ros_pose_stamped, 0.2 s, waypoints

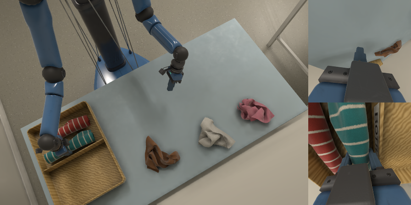R 537 -486 58, -1 0 -100, 100 0 -1, 52. L 524 161 88, 30 -43 -85, 91 -13 39, 0. Base. Camera 932 -107 1318, -29 12 -95, 49 87 -4
right_pose: {position: {x: 0.5366, y: -0.4861, z: 0.0585}, orientation: {x: -0.708, y: -0.706, z: 0.003, w: 0.002}}
right_gripper: {position: 0.0518}
left_pose: {position: {x: 0.5242, y: 0.1608, z: 0.0884}, orientation: {x: 0.751, y: 0.601, z: -0.017, w: 0.273}}
left_gripper: {position: 0.0000}
base: {forward: 0.0000, left: 0.0000, turn_left: 0.000}

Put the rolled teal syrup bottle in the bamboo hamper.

right_pose: {position: {x: 0.5300, y: -0.4859, z: 0.0501}, orientation: {x: -0.708, y: -0.706, z: 0.009, w: 0.008}}
right_gripper: {position: 0.0417}
left_pose: {position: {x: 0.5238, y: 0.1612, z: 0.0886}, orientation: {x: 0.751, y: 0.601, z: -0.017, w: 0.273}}
left_gripper: {position: 0.0001}
